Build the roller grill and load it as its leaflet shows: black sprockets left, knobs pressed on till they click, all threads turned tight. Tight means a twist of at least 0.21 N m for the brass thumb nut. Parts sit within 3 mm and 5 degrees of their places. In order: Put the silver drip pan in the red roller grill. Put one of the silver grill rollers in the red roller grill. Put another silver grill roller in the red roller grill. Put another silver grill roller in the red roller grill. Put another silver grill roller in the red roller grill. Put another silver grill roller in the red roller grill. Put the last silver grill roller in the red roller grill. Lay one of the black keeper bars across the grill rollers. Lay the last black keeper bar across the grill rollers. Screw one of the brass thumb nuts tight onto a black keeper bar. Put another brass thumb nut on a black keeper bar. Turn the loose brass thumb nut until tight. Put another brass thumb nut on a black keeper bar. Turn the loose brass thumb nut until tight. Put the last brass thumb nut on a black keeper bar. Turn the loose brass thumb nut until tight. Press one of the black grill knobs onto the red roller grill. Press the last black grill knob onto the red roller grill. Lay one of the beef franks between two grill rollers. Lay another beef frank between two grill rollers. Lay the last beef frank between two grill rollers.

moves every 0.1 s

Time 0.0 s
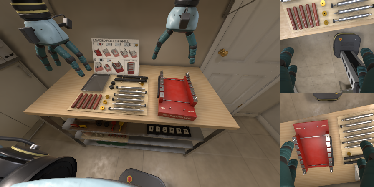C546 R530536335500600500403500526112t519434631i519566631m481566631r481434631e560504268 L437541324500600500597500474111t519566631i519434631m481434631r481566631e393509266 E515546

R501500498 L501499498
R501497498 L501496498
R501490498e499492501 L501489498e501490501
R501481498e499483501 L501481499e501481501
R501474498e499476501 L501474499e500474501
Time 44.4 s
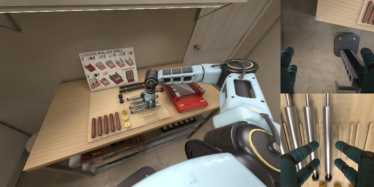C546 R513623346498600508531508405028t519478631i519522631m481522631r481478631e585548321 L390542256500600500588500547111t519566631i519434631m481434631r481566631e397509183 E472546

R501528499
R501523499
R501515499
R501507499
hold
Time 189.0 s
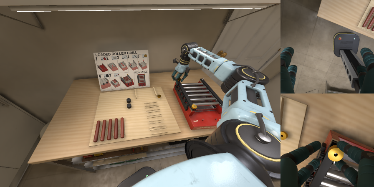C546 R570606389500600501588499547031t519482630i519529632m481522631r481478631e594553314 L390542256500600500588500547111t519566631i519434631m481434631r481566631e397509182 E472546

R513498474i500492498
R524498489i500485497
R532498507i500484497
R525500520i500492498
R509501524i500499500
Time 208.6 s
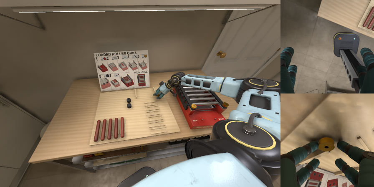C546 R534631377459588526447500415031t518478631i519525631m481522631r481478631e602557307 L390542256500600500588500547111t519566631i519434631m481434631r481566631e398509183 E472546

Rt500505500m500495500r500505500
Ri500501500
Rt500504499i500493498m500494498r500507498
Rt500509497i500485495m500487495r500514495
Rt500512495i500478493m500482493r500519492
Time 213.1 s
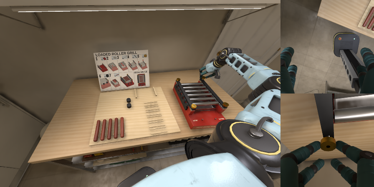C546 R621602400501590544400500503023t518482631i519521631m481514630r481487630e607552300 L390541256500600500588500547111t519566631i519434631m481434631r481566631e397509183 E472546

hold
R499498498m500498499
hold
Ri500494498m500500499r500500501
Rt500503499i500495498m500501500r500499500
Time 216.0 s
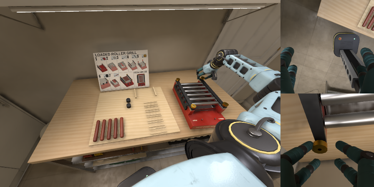C546 R616603398502590544400501503037t518470632i519522631m481521631r481479631e608551297 L390541256500600500588500547111t519566631i519434631m481434631r481566631e397509183 E472546

R530498491t501512499
R531499503t500509499
R521500514t500501500
R509500522t500498500
R501501526501501499500t500497500i500491499
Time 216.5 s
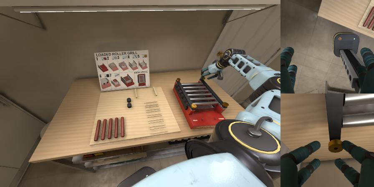C546 R625603400500590544400499502038t519480631i519534633m481522631r481479631e607552302 L390542256500600500588500547111t519566631i519434631m481434631r481566631e398509184 E472546

R484502520i500485498
R468501509i500483497
R468498493i500490498
R479497481i500499500
R491497474i500503501
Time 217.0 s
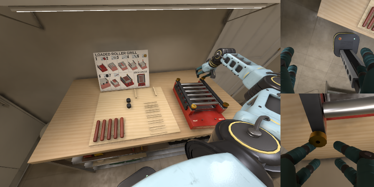C546 R617603402502589545400501503032t518471632i519518630m481522631r481479631e606552301 L390541256500600500588500547111t519566631i519434631m481434631r481566631e397509182 E472546

R498498472
R514497478t501512498
R530498489t501514497i500501500
R531499504t500510498
R521501516t500501500
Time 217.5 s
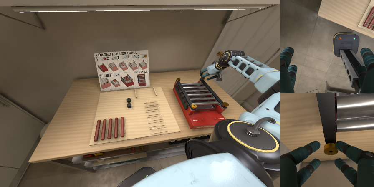C546 R624603396502590545400500503025t519482630i519523631m481522631r481479631e610551297 L390542256500600500588500547111t519566631i519434631m481434631r481566631e398509184 E472546

R508501523t500497501
R501501526t500496501i500491499
R484502520i500485498
R469501509i500484497
R468499493i500491498
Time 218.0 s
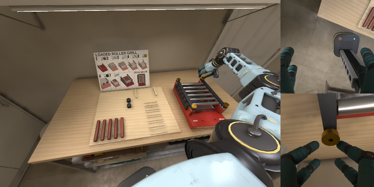C546 R621604404501590544400500503027t519479631i519522631m481522631r481479631e603553304 L390541256500600500588500547111t519566631i519434631m481434631r481566631e397508182 E472546

R479497481i500499500
R491497474i500503501
R498498472
R514498478t501512498
R529497489t501514497
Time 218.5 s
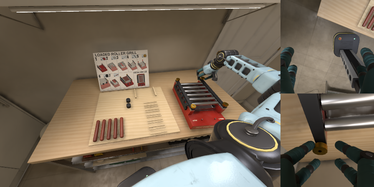C546 R617603396502589545400501503032t519474632i519521631m481522631r481479631e609550295 L389541256500600500588500547111t519566631i519434631m481434631r481566631e397509183 E472546

R531499504t500510498
R522500516t500501500
R509501523t500497501
R501501526t500496501i500491499
R484502519i500485498
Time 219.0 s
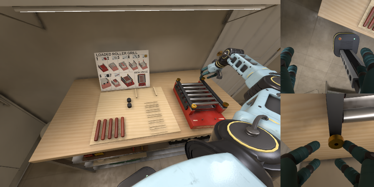C546 R626603402501590544400499503038t519479631i519533633m481522631r481479631e605553304 L390542256500600500588500547111t519566631i519434631m481434631r481566631e398509184 E472546

R468501509i500484497
R468498493
R479497481i500499500
R491498474i500502501
R498498472i500503501e515495476 Le500499500
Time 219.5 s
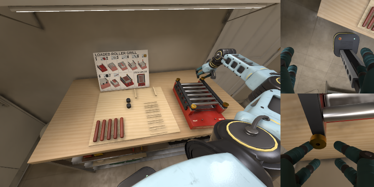C546 R616603400502589545400501503036t518468633i519520631m481522631r481479631e607551298 L390541256500600500588500547111t519566631i519434631m481434631r481566631e397509182 E472546

R514498478t501512498
R529498489t501513497
R531500504t500510498i500501500
R521501516t500501500
R508500523t500497501
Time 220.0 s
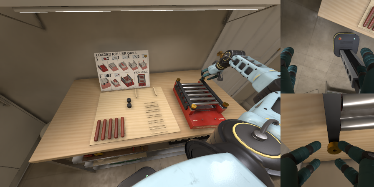C546 R625603398501590544400500503032t519482630i519530632m481522631r481479631e608552299 L390542256500600500588500547111t519566631i519434631m481434631r481566631e398509184 E472546

R501501526i500491499
R484501519i500485498
R469501509i500484497
R468499493i500491498
R479497481i500499500
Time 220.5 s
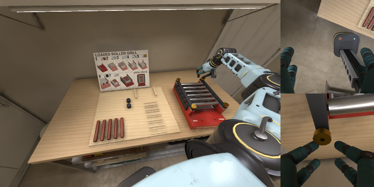C546 R617604404502590544400500503026t519477631i519519630m481522631r481479631e604552303 L390541256500600500588500547111t519566631i519434631m481434631r481566631e397509182 E472546

R491497474i500503501
R498498472t501508498
R514498478t501513498
R530498489t500514497
R531499504t500510498
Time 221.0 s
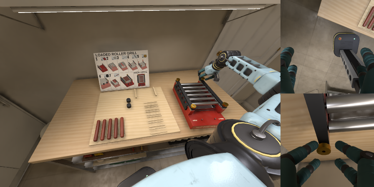C546 R621603396502589545400501503027t519479631i519521631m481522631r481479631e610551296 L389542256500600500588500547111t519566631i519434631m481434631r481566631e397509184 E472546

R521500516t500501500
R508500523t500497501
R501501526i500492499
R484502520i500485498
R468501509t500498500i500484497
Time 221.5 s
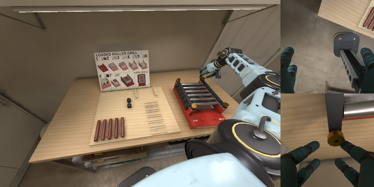C546 R624604403501590544400500503032t519479631i519527632m481522631r481479631e603553305 L390542256500600500588500547111t519566631i519434631m481434631r481566631e398509183 E472546

R468498493t500499500i500491498
R479497480i500499499
R492497474i500502501
R498498472t501508499i500503501
R514497479t501513498
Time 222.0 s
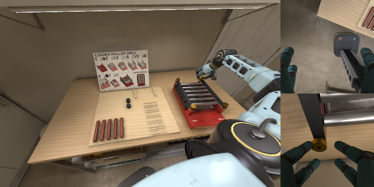C546 R616604398502589545400501503036t518469633i519521631m481522631r481479631e608551296 L389541256500600500588500547111t519566631i519434631m481434631r481566631e396509183 E472546

R530498489t501514497
R531499504t500510497
R520501514t500501500
R499500514t500497501
R487501511i500492499
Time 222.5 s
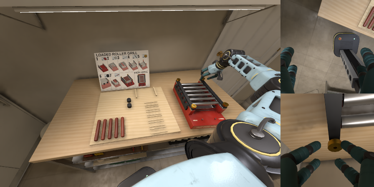C546 R625603399501590544400500503035t519481630i519531632m481522631r481479631e608552301 L390542256500600500588500547111t519566631i519434631m481434631r481566631e398509184 E472546

R486501505t500497501i500488498
R491500501i500490498
Ri500496499
hold
Ri500499500
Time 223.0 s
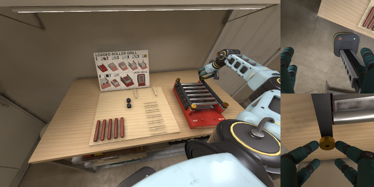C546 R621603400502590544400500503027t519478631i519521631m481522631r481479631e607552300 L390542256500600500588500547111t519566631i519434631m481434631r481566631e397509183 E472546

R498499499
R489501499i500501500
R481502498
R482502490
R491501484t500505499
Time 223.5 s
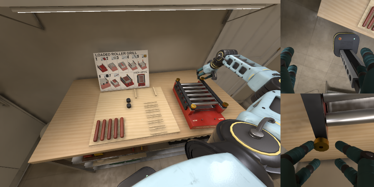C546 R617604399502589545400501504036t518469633i519522631m481522631r481479631e607552298 L390541256500600500588500547111t519566631i519434631m481434631r481566631e397509183 E472546

R512501484t500510498
R530500491t500512497
R531500504t500509498
R521500514t500501500
R508499522t500498501
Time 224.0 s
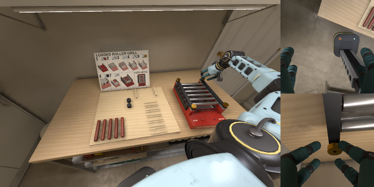C546 R625604397501590544400500503033t519482630i519530632m481522631r481479631e608552299 L390542256500600500588500547111t519566631i519434631m481434631r481566631e398509184 E472546

R501500525t500496501i500491499
R484501520i500485498
R468501509t500499500i500483497
R467499494i500489498
R479497481i500498500
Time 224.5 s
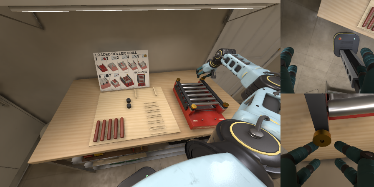C546 R617605403502590544400500503026t518477631i519519630m481522631r481479631e604553303 L390541256500600500588500547111t519566631i519434631m481434631r481566631e397509182 E472546

R491498474i500503501
R499498472t501508499
R514498478t501513498e509500485 Le500499502
R530498489t501514497
R531499504t501509498
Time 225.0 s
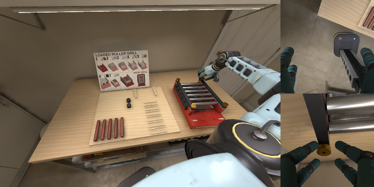C546 R621604396502589545400501503026t518479631i519521631m481522631r481479631e610551296 L389542256500600500588500547111t519566631i519434631m481434631r481566631e397509184 E472546

R521501515t501500500
R508500522t500497501
R501501526i500492499
R484502521i500485498
R468501510t500499500i500484497
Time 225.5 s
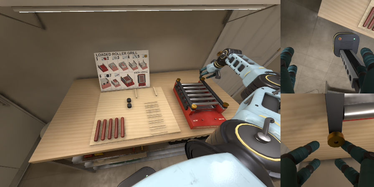C546 R624604403501590544400500503033t519479631i519527632m481522631r481479631e604553305 L390542256500600500588500547111t519566631i519434631m481434631r481566631e398509183 E472546

R467499494
R479497481i500498500
R491497474t500501500i500502501
R499498471t501508499i500503501
R514497478t501513498
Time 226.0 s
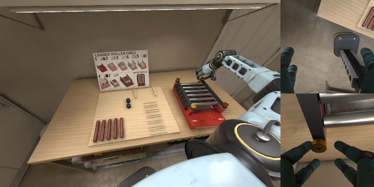C546 R616605398502589545400501503036t518468633i519520631m481522631r481479631e608552296 L389541256500600500588500547111t519566631i519434631m481434631r481566631e396509182 E472546

R530498489t501514497
R531499504t500509498i500501500
R521501515t500501500
R508500522t500497501
R501501526i500492499
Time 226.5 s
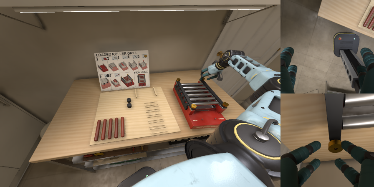C546 R625604400501590544400500503037t519481631i519534632m481522631r481479631e607552302 L390542256500600500588500547111t519566631i519434631m481434631r481566631e398509184 E472546

R484502518i500486498
R468501505i500484497
R468499491i500490498
R479497483i500498500
R491497481t500503499i500502501
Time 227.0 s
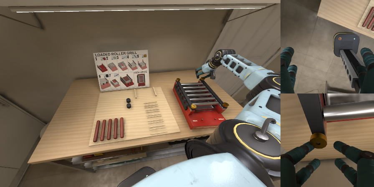C546 R616605401502589545400501503033t518470633i519519630m481522631r481479631e606552300 L390541256500600500588500547111t519566631i519434631m481434631r481566631e397509182 E472546

R498498480t501509498i500503501
R514497484t501514497
R530497490t501515497
R531498501t500514497i500501500
R521500510t500503499
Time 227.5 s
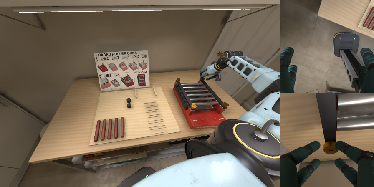C546 R624604397501590544400500503028t519482630i519526632m481522631r481479631e609552298 L390542256500600500588500547111t519566631i519434631m481434631r481566631e398509184 E472546

R509501516t500497501
R501502519i500490499
R484502516t500496501i500484498
R469502508i500482497
R469499496i500486497
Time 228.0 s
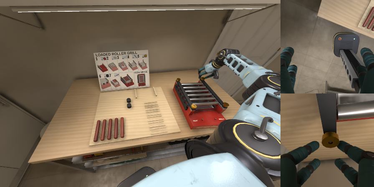C546 R620605403501590544400500503028t519479631i519522631m481522631r481479631e605553303 L390542256500600500588500547111t519566631i519434631m481434631r481566631e397508183 E472546

R479497486i500498499
R490497481i500503501
R498498480t501509498i500505501
R515498483t501514498
R530497489t502517497
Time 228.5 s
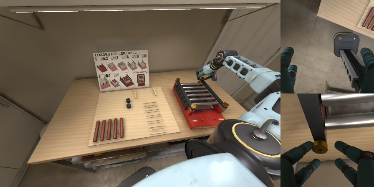C546 R617605397502589545400501503033t518472632i519521631m481522631r481479631e608551296 L389541256500600500588500547111t519566631i519434631m481434631r481566631e396509182 E472546

R531497500t501513497
R520500510t500502499
R509501516t500496501
R501502518i500489499
R484502515i500485498
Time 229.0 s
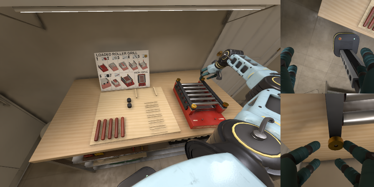C546 R625604401501590544400500503038t519480631i519534632m481522631r481479631e606553303 L390542256500600500588500547111t519566631i519434631m481434631r481566631e398509184 E472546

R469501507i500482498
R469499496i500486497
R479497486i500498499
R490498482t500504499i500503500
R498498480t500509498i500505501
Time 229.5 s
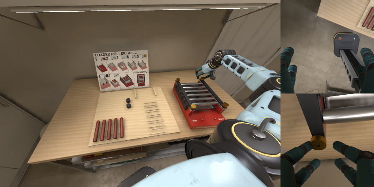C546 R616605400502589545400501503035t518468633i519518630m481522631r481479631e607552298 L390541256500600500588500547111t519566631i519434631m481434631r481566631e396509182 E472546

R514498483t501514497
R530497489t501516497
R531497500t501513497
R519500509t500502500
R500501510t500497501
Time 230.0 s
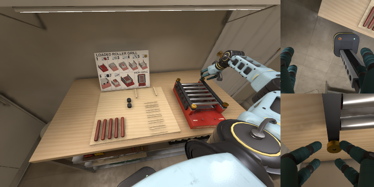C546 R625604398501590544400500503031t519483630i519531632m481522631r481479631e608552300 L390542256500600500588500547111t519566631i519434631m481434631r481566631e398509184 E472546

R487502508t500495502i500490499
R486501504i500487498
Rt500498500i500489498
hold
R499498498i500494499
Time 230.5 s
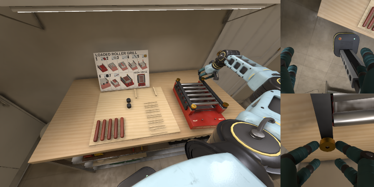C546 R621604400502590544400500503027t519478631i519521631m481522631r481479631e607552299 L390541256500600500588500547111t519566631i519434631m481434631r481566631e397509183 E472546

Ri500495499
R500499499500499500500i500496499
R499499499500490500500
R498499499500482500500i500497499
R498498499501483500500i500498499
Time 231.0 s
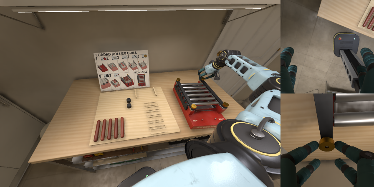C546 R620604400498590544400500494026t519478631i519520631m481522631r481479631e607552300 L390542256500600500588500547111t519566631i519434631m481434631r481566631e397509183 E472546

R499498499501490500500
hold
Ri500499500
Ri500499500
Rt500504500i500500501m500495500r500504500
Ri500501500
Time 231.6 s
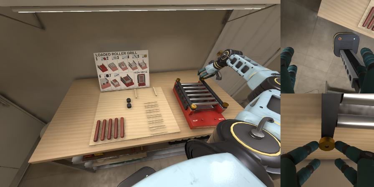C546 R620604400494589544401500485026t519478631i519520631m481521631r481479631e607552301 L390542256500600500588500547111t519566631i519434631m481434631r481566631e397509183 E472546

Rt500504500m500495500
R500499499t500499500m500495500r500504500
Rt500504499i500492498m500493498r500506499
Rt500514495i500477492m500480491r500519492
Rt500523490i500466483m500470482r500530483
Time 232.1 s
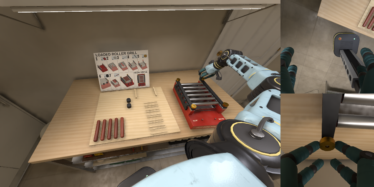C546 R620604400494589544401500485022t519481631i519519631m481510629r481488629e606552301 L390542256500600500588500547111t519566631i519434631m481434631r481566631e397509183 E472546

Rt500524488i500465480m500472482r500528482
R500499498500501500500t500524489i500466482m500479487r500521487
R500499498500507500500t500522491i500467483m500481489r500519489
R501499498500513500500t500521491i500468483
R501498498500518500500i500468484m500482489r500518489
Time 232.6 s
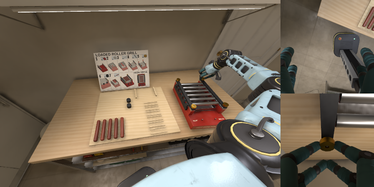C546 R620604400496589545400500492020t518482630i519518631m481504627r481494627e607552300 L390542256500600500588500547111t519566631i519434631m481434631r481566631e397509183 E472546

R502499498500520500500t501521491i500469485m500483490r500518490
R502499498500520500500t501520491i500470485m500484490r500517490
R502499498500520500500t501520492i500471486m500484491r500517491
R502499498500520500500r500516491
R502499498500521500500m500485491
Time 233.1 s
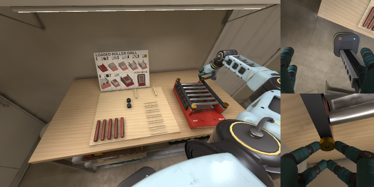C546 R622604400509590544402500520021t518482631i519518631m481504627r481494627e607552299 L390542256500600500588500547111t519566631i519434631m481434631r481566631e397509183 E472546

R502499498500521500500
R502499498500520500500t501519492i500472487m500485492r500515492
R501499497500514500500m500486492
Ri499473487r500514492
R498498496t501517493i499474488m500487493r500514493
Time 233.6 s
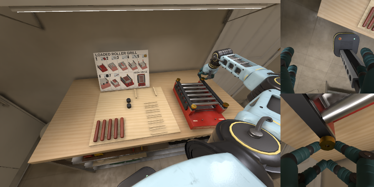C546 R622604399519589541410500543020t518483630i519518631m481504627r481494627e606552300 L390541256500600500588500547111t519566631i519434631m481434631r481566631e397509182 E472546

Rr500513493
Ri499475489m500488493
R498498496500501500500t501516493i499475489
R499498496500507500500i499475489
R499498495500513500500t501516494i499475490
R500499495499518500500i499475490
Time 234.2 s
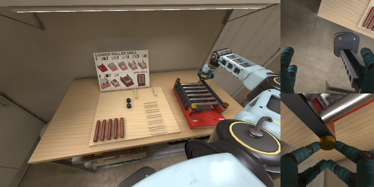C546 R623604399522589540413500549020t518482631i519518631m481505627r481494627e606552301 L390541256500600500588500547111t519566631i519434631m481434631r481566631e397509182 E472546

R499499495499520500500i499476490
R499498495499521500500i499476490m500488494r500512494
R499498495500520500500i498476490m500489494
R500499497500514500500t501516494i498477490
Rt501515494i498477490m500490495r500511495
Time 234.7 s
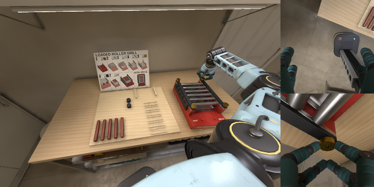C546 R623604399532589532430500571020t518482631i519518631m481505627r481494627e604553304 L390542256500600500588500547111t519566631i519434631m481434631r481566631e397509183 E472546

Ri498477490r500510495
Ri498478490
Rt501514495i498478491m500491495
R500499498500502500500i498478491
R500499498500509500500i498479491
R500499497500516500500i498479491
